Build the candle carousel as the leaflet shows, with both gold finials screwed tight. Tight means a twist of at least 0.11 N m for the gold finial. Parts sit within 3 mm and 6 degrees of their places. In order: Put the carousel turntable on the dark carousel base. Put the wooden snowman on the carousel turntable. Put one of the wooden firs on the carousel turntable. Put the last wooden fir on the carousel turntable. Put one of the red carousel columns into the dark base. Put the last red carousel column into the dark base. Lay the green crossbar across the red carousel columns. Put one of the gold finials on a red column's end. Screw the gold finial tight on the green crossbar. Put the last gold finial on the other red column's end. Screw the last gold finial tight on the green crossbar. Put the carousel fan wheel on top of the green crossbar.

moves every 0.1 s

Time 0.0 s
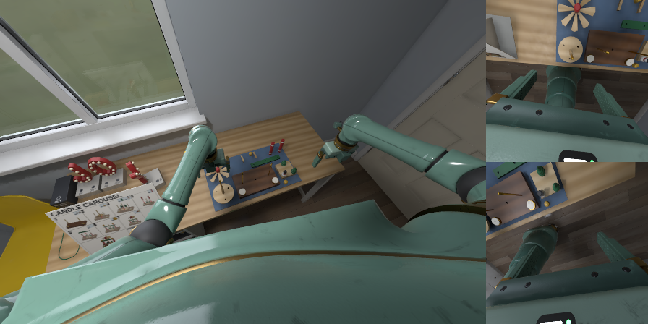C558 R588650341500600501598500521110e618573278 L467651328500600500598500521110e445604260

hold
L500499500
L501498504502501500500
L503495509504502500500e490497506
L505493514506504500500e482495510
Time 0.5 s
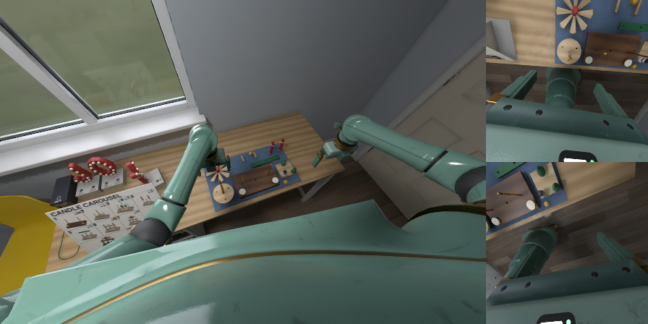C558 R588651341500600501598500521110e618573278 L468650330500600503598500519110e443604261

L506492516508506499500e477493513
L505492517509507499500e471490515
R500499499 L503494515509508499500e466486517
L499499511507508499500e462483518
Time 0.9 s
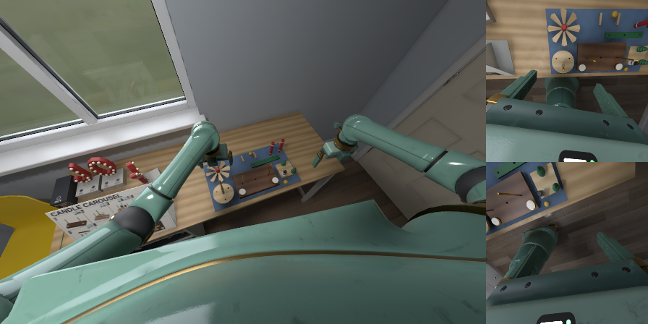C558 R588651341500600501598500521110e618573278 L470647336500599514599498511110e432600267

L492505506505508500500e458479517
L483511500503506500500e456475516
L472516495500504500500e454472513
L461519490498501500500e455470509
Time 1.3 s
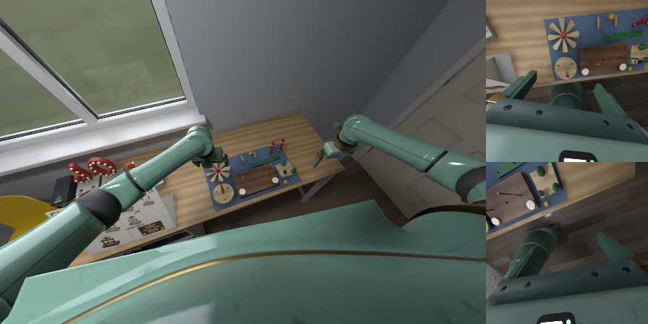C558 R588650340500600501598500521110e618573278 L464651338501598520600498500110e414590274

L452520486496498500500e456468505
L446519483495495500500e459468502
L443517482494492500500e463470499
L445513482495491500500e469472497
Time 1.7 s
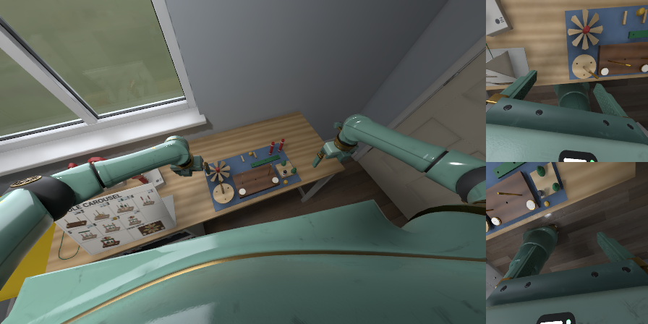C558 R588650340500600501598500521110e618573278 L442660331500599514600499507110e397577275

L450510483496491500500e474475495
L459507485497492500500e480481495
L469504489497493500500e486487496
L481502493e492492498
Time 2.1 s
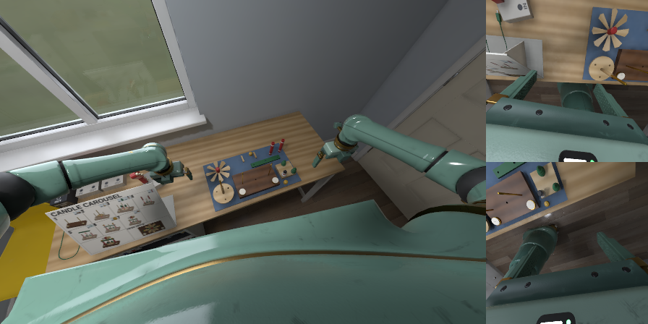C558 R588650341500600501598500521110e618573278 L424663325499600509598500519110e388569273

L492501497499498500500
hold
hold
L500499499
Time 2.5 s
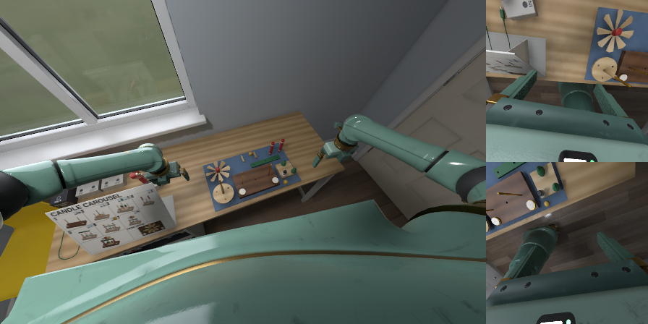C558 R588650340500600501598500521110e618573278 L422663325499600508598500521110e387568273

L500499499
R500499500
Re501501500 Le499501501
hold
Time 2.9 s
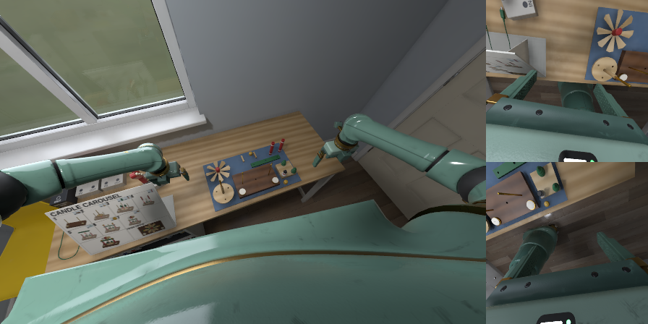C558 R588650341500600501598500521110e618572278 L422663325498600508598500521110e387567273

Re502503500 L500499500e497503500
Re503504500 Le496504500
R499499499e503505500 Le496505500
Re503504500 Le496504500
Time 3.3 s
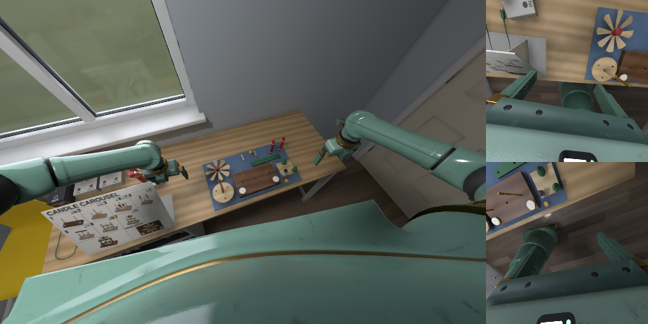C558 R588646340500600501598500521110e620570278 L422659325499600508598500521110e386565272

Re504505501 Le496505499
Re504506501 Le495506499
Re504506501 Le495506499
Re504507501 Le495506500
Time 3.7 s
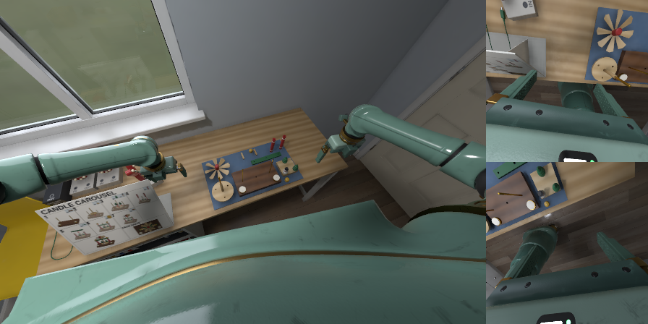C558 R588640340500600501598500521110e621567278 L422653324499600509598500521110e384561272

Re504508501 Le494507499
R500499500e504508501 Le494508499
Re504508501 L500499500e494508499
Re504509501 Le494509499
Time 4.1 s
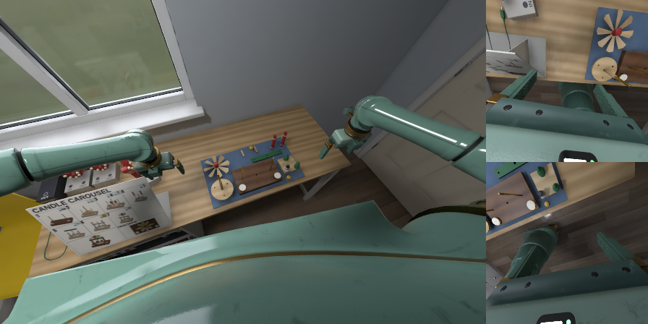C558 R588633340500600501598500521110e623563277 L422646324498600509598500521110e381558271

Re504509501 L500499500e494509499
Re504510501 Le495509500
Re504510501 Le495509500
R500500500e504510501 Le495510499
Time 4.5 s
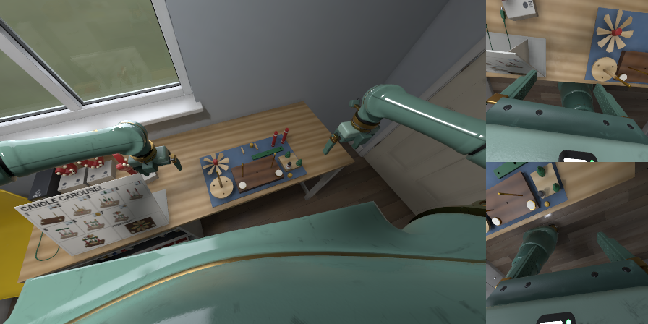C558 R588623339500600501598500521110e625557277 L423636323499600509598500521110e379552270

Re503510501 Le495510499
Re503510501 Le496509500
Re503510501 Le496510500
Re503510501 Le496510500
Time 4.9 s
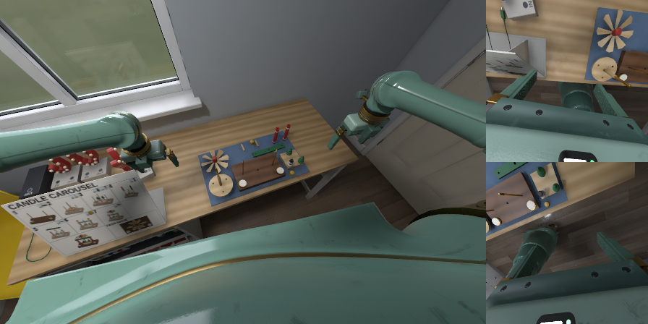C558 R589614338500600501598500521110e627553276 L423627322499600509598500521110e377547269

R499499500e502511501 Le496510500
Re502511501 Le496510500
R500500500e502511501 Le496510500
Re502511501 Le496510500
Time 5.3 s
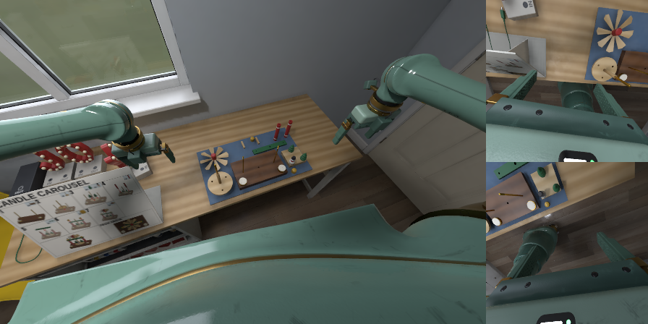C558 R589606337500600501598500521110e628548275 L423619321499600509598500521110e375543267

Re502512501 Le497510500
Re501512501 Le497510500
Re501511501 Le497509501
Re501512502 Le497509501
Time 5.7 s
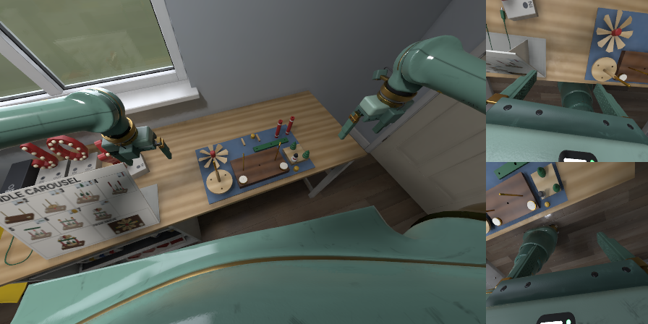C558 R589597336500600501598500521110e629545274 L424610320499600509598500521110e374538266

Re501514502 Le497511501
Re501515502 Le497511501
Re500516503 Le497511501
Re500516503 L499500500e497511501
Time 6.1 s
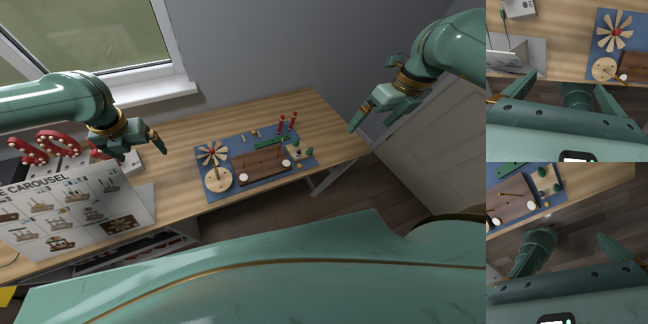C558 R590588333500600501598500521110e630541273 L424601317499600509598500521110e373533264

Re500516503 Le497511501
R499500500e500517504 Le498512502
Re499517504 Le498511502
Re499515504 Le499509502
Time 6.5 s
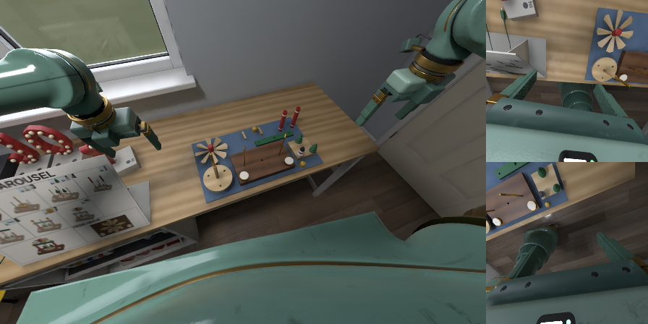C558 R590579331500600501598499521110e630539272 L424591315499600509598499521110e372529261

Re499513503 Le499507502
Re499512504 L500501499e499507502
Re499511503 Le499507502
R500501500e500511503 Le499506502
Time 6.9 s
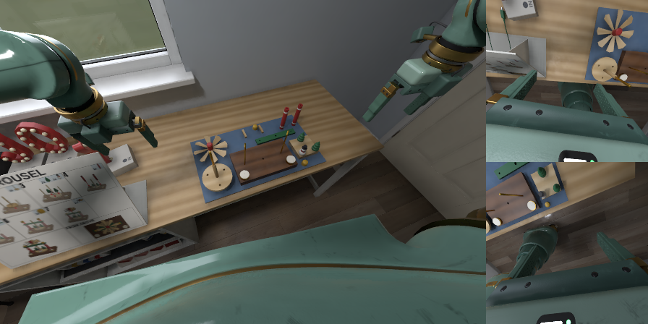C558 R590573329500600501598499521110e631538271 L425586313499600509598500521110e372527260

Re499508504
Re499508503 Le500505502
hold
R500501499e500506502 L500501499e500504501
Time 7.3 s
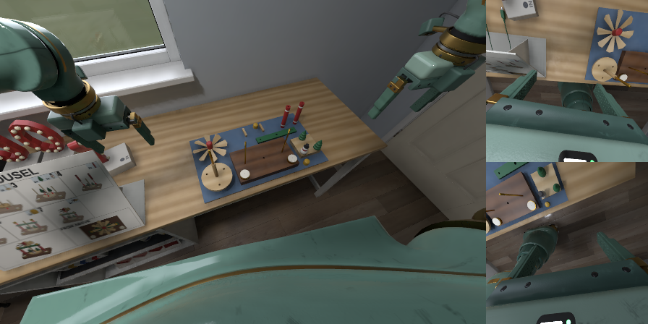C558 R591570328500600501598499521110e631538271 L425582312499600509598500521110e372525259

Re500506502 Le501503500
hold
hold
hold
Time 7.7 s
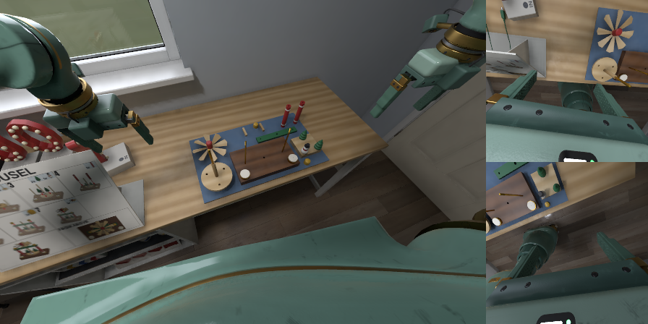C558 R591568327500600501598499521110e631538271 L425581311499600509598500521110e372524259

hold
hold
B500498501
B502492503
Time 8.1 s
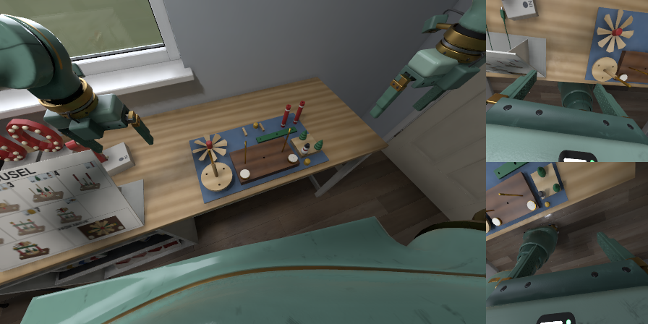C558 R591568327501600501598499521110e631538271 L425582311499600508598499521110e372524259

B504482506
B506470510
R503502501499500501500 B508460514
L503499501500500501500 B510453516
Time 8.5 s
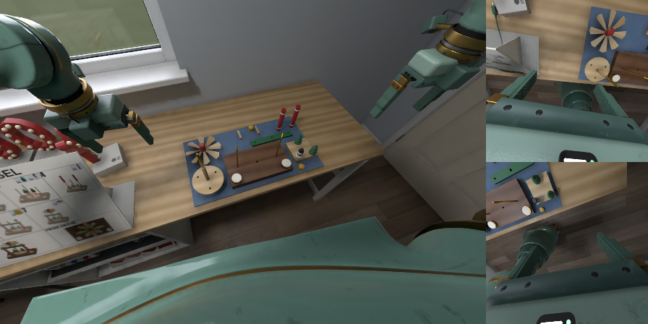C558 R591569327500600500598500521110e629538270 L425581311499600509598500521110e370524259

B511447518
B512444520
B512442520
B512443519
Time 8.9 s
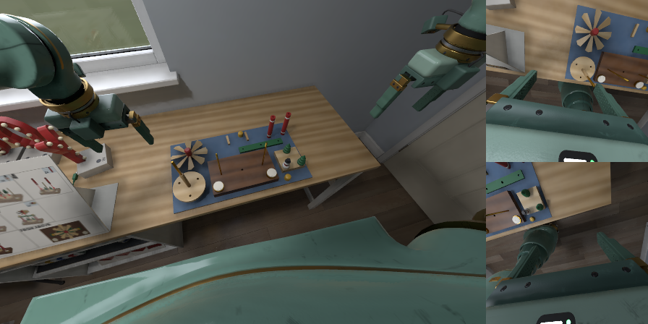C558 R591569327500600500598500521110e628538269 L425581312498600509598500521110e370524259

B511446518
B510453516
B508461513
B506470510
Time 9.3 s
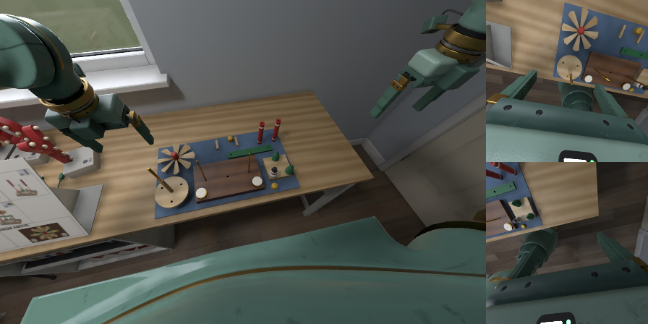C558 R591569327500600500598500521110e629538270 L425581311498600508598500521110e371524259

B504481507
hold
hold
hold
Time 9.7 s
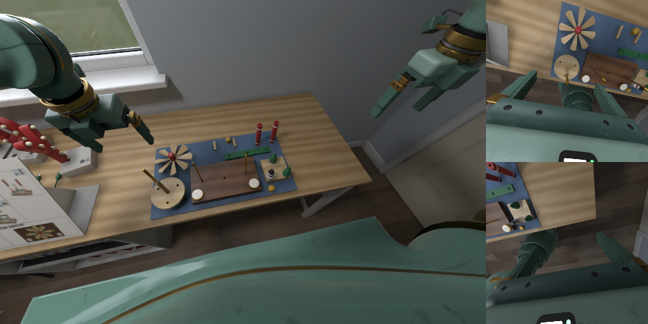C558 R591569327500600500598500521110e631538272 L425582312498600509598500521110e373524259

L500500499
hold
hold
hold
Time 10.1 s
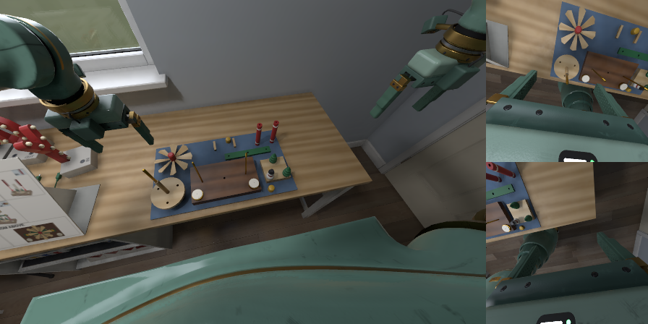C558 R591569327500600500598500521110e630538271 L425582311498600508598500521110e372524259

L503506494499500500460
L507513488498500499460
L510521484496500499460
L510526483495500499460
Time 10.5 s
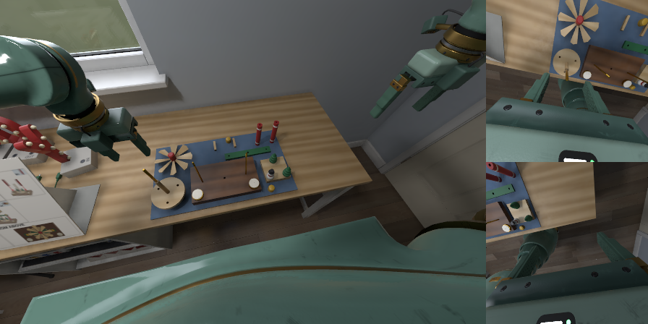C558 R591569327500600500598500521110e630538272 L428588307499600504598500521051e372526259

L508524487495500499500
L504519492497501499500
L502513496
L501509498
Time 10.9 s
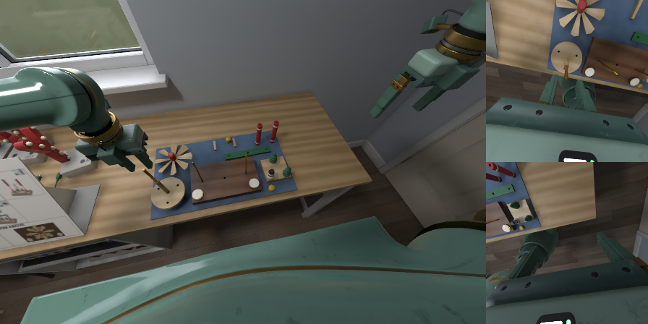C558 R591569327500600500598500521110e631538271 L430596304500600501598500520034e373530261

L500505499
hold
hold
L500499500
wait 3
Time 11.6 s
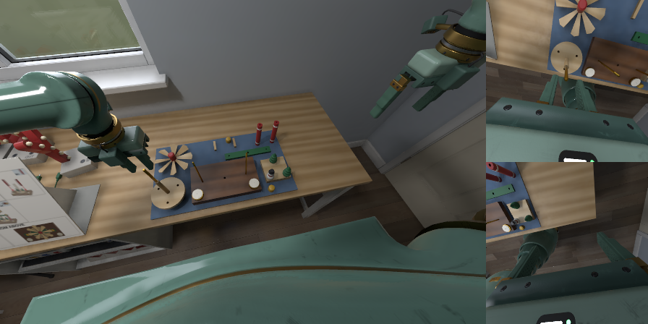C558 R591569327500600500598500521110e630538271 L430597304500600501598500520034e372531261

L499507500
L499515500499499500500
L499519500
L499518500
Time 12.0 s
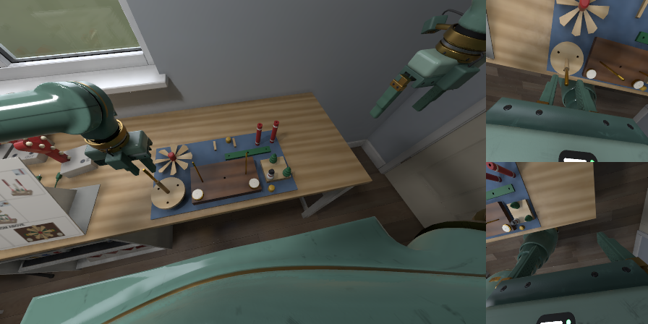C558 R591569327500600500598500521110e631538271 L430602304500600500598500521034e373534261

L500514499
L500509499
L500505499
hold
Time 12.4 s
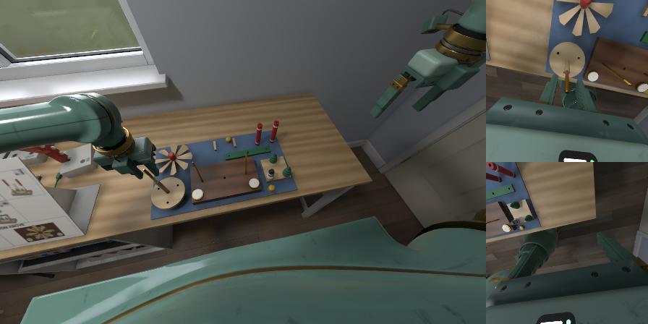C558 R591569327500600500598500521110e631538272 L430606304500600500598500521034e373536262

hold
hold
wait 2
L500499500501500500466
hold
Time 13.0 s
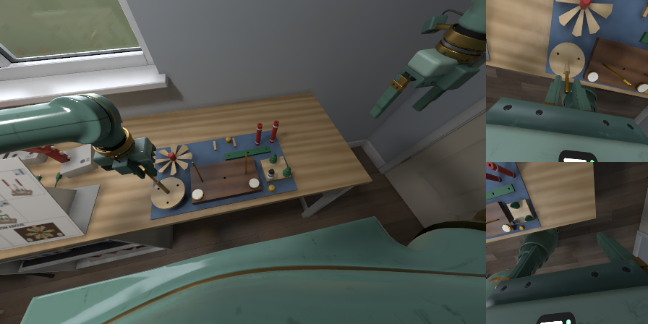C558 R591569327500600500598500521110e630538271 L429606304500600501598500521009e373536262

L500500500500500500500
hold
L500500499
hold
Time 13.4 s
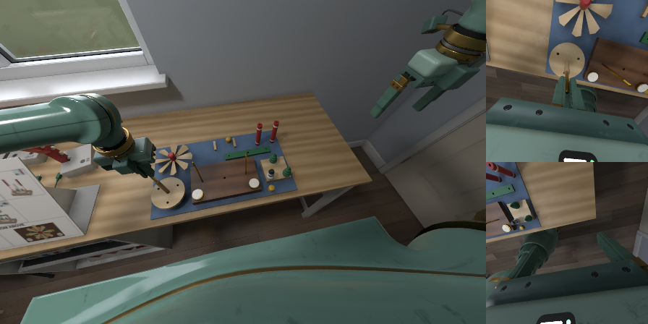C558 R591569327500600500598500521110e630538271 L429606304500600501598500521008e373536262

hold
hold
L500492500
L501484499
L502480499
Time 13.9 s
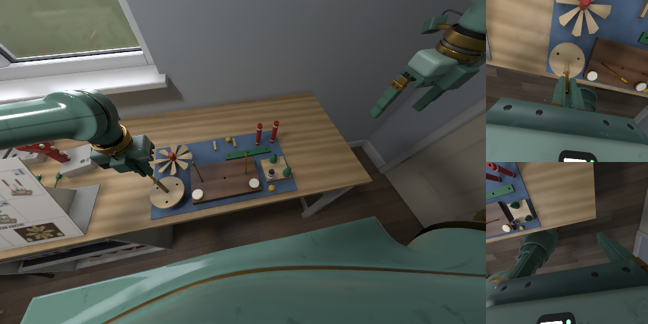C558 R591569327500600500598500521110e631538271 L430604304500600500598500521008e373535261

L506480497
L516480492
L526481486
L538482483
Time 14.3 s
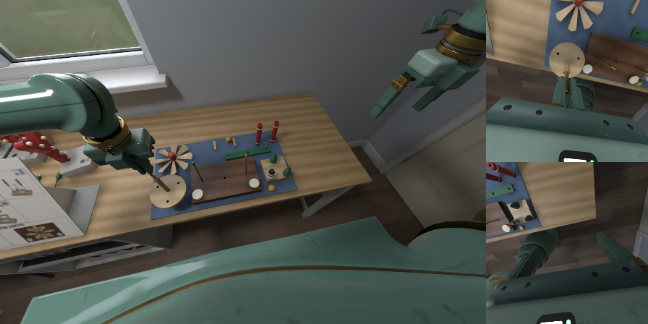C558 R591569327500600500598500521110e631538271 L436595300500600500598500521008e375529264

L546484483
L549487486
L550490491
L548493498500500499500
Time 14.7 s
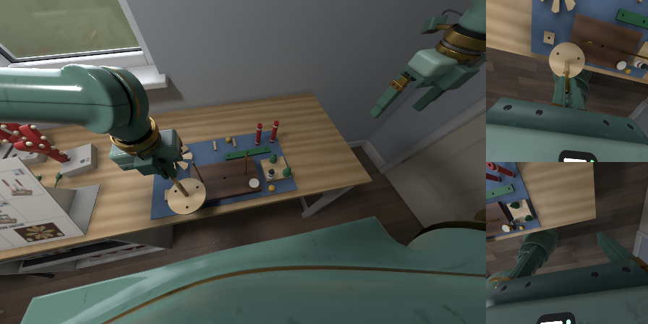C558 R591569327500600500598500521110e631538271 L456590295499600500598500521008e387522277

L544496506
L538498515
L534500523e534506521
L528503530e528510517
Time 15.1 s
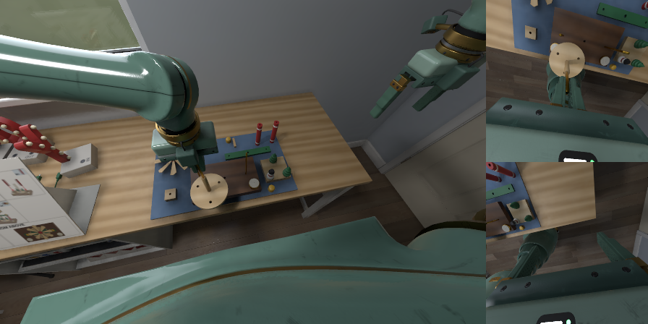C558 R591569327500600500598500521110e630538272 L472589300500600500598500521008e403521287

L522506536
L514509538
L509512536
L504513526
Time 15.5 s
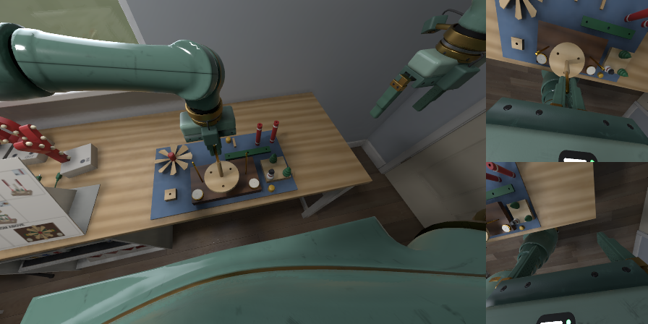C558 R591569327500600500598500521110e630538271 L480593315500600500598500521008e412526292

L501514516
L499512507
L499509502
L499504500
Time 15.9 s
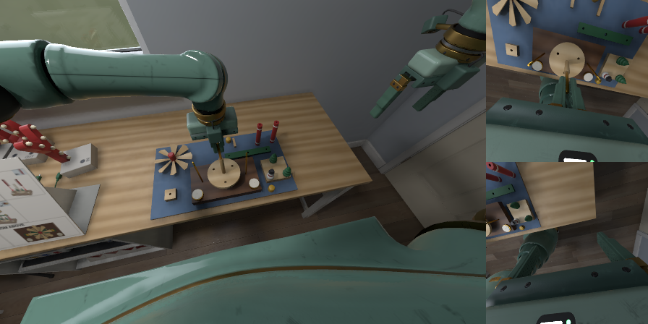C558 R591569327500600500598500521110e630538271 L480598319500600500598499521008e414530293

hold
hold
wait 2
L499502500
L499505500
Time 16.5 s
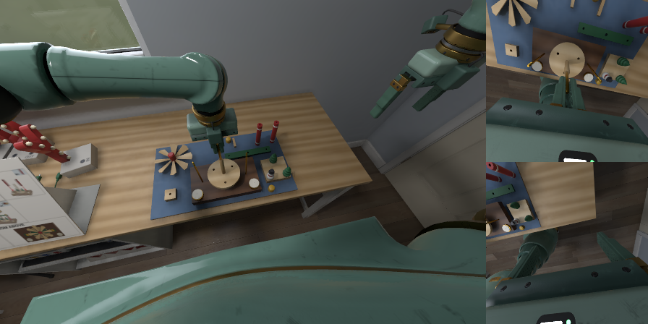C558 R591569327500600500598500521110e630538271 L480598319500600500598500521008e414530293

L499506500
L499504500
L500504499
L500504499
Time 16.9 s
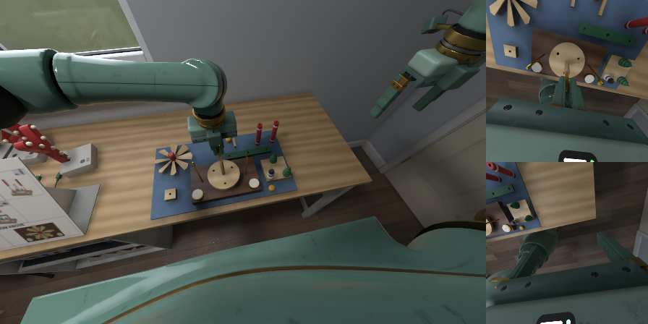C558 R591569327500600500598500521110e630538271 L480601320501600500598499521008e414532293

hold
hold
hold
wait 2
L500503500
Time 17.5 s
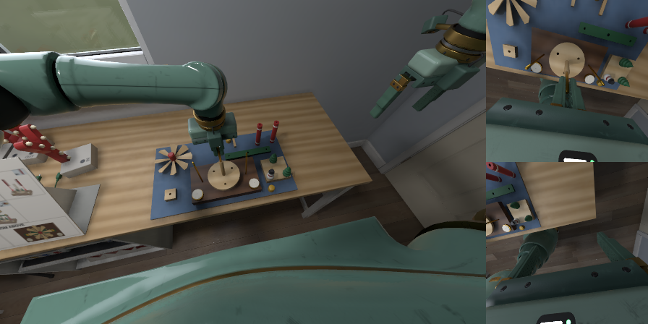C558 R591569327500600500598500521110e630538271 L480602320500600500598499521008e414532293

L500506499
L500506499
L500503499
L500502499
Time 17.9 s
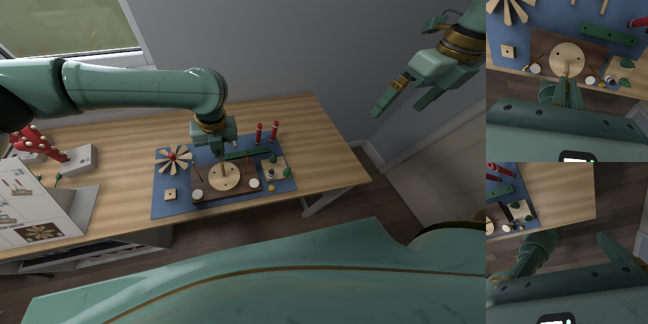C558 R591569327500600500598500521110e630538271 L480604319500600500598499521008e414534294

hold
hold
L500499500
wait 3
L500500499500500500519
hold
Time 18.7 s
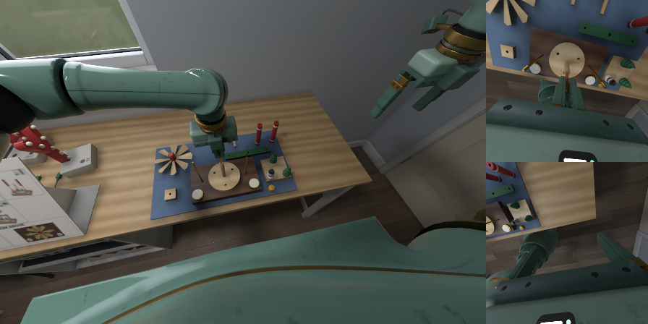C558 R591569327500600500598500521110e630538271 L480604319500600500598500521008e414534294

hold
L500499500
hold
hold
hold
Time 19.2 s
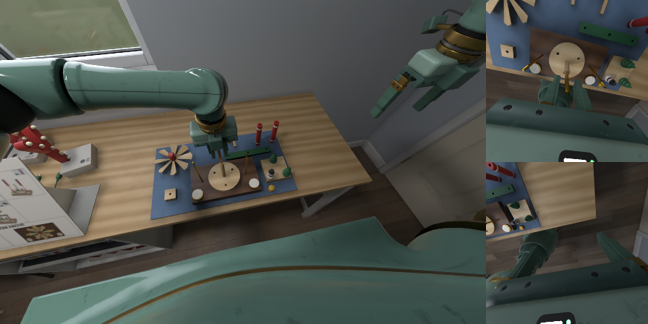C558 R591569327500600500598500521110e630538271 L480604319500600500598500521027e414534294

R493505499500500500460 L499492499
R485511498500499500460 L499485499
R473519497501495500460 L499479500
R463524497502490500468 L498476500
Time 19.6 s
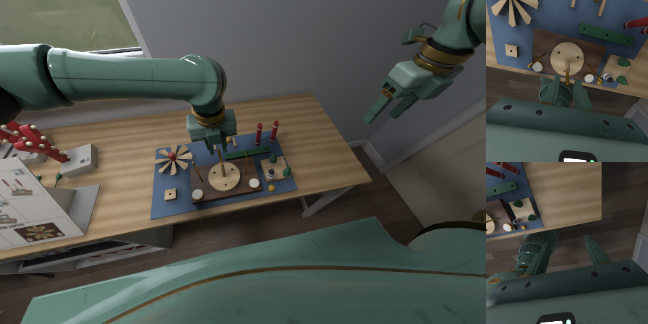C558 R583575327500600501597500526051e629541274 L479598319500600500598499521027e413530293

R457527496503487501500 L491477501
R454528495503485502500 L480481502
R453529495504484502500 L466483505e474493488
R452529495504484502500e477538521 L456484506e466497483
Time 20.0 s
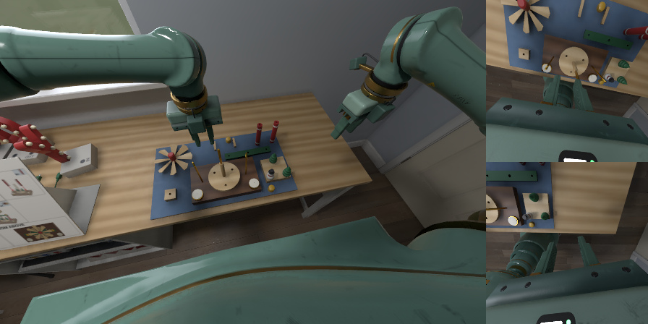C558 R563587325498600506589499546042e623553282 L469590321501600500598499521027e406525290

R452529495503484502500e473540520 L449488506
R453530495503484502500e470540517 L447493506
R455531495503484502500e468541512 L446498505
R457533495503484503500e467543505 L446502504
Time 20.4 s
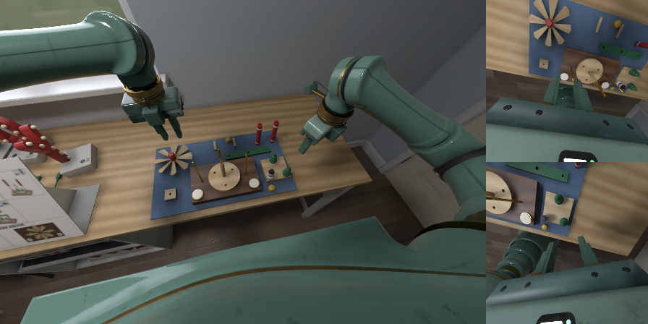C558 R544600323493599509575499566042e611570290 L447587324501600500598499521027e391526281

R459536495503484503500e465545498 L446504503
R461539495503485503500e464547490 L446505502
R466541496503485503500e465547480 L447505501
R473542497503486503500e467544472 L447505500
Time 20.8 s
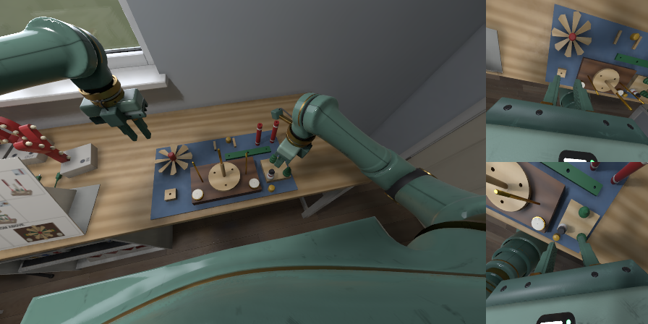C558 R528617322487599510559500581042e596589286 L424589324501600500598499521027e379530270

R483537497502491502500e475534471 L449504499
R493529498e484522477 L454504498
R499520500e492513484 L464502498
R500512500e496507491 L475501498
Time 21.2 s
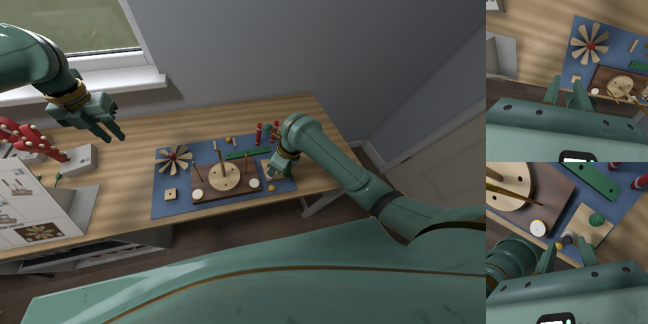C558 R525628322485598510555500584042e588600277 L406591324501600500598499521027e372532261

R501505500 L484500499
L491500499
R501500500 L496500499
hold
